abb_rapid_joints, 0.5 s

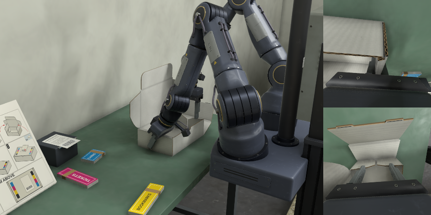R joints -10 40 0 110 -33 38 -52, 430 -140 861, 0 0 -100, -100 1 0, 70. L joints -50 64 -40 125 -10 -19 39, 447 100 806, 49 0 -87, 0 100 0, 9. Torso joints 524. Base. Camera -388 1267 1483, 53 -78 -34, -82 -57 1
T_ROB_R: MoveAbsJ [-9.9,40.3,-0.4,109.7,-32.8,38.3,-52.5], vmax, fine, tool0;
T_ROB_R: g_MoveTo 70.0;
T_ROB_L: MoveAbsJ [-49.6,63.6,-39.8,124.5,-10.0,-18.6,39.3], vmax, fine, tool0;
T_ROB_L: g_MoveTo 9.3;
Set_torso [524.2];
Set_base [0.0,0.0,0.0];

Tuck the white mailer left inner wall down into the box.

T_ROB_R: MoveAbsJ [-9.8,40.9,-0.6,109.7,-33.0,37.6,-52.3], vmax, fine, tool0;
T_ROB_L: MoveAbsJ [-48.7,66.8,-39.4,123.7,-9.0,-21.0,39.6], vmax, fine, tool0;
T_ROB_L: g_MoveTo 8.9;
Set_torso [523.1];
Set_base [-0.1,-0.1,0.0];
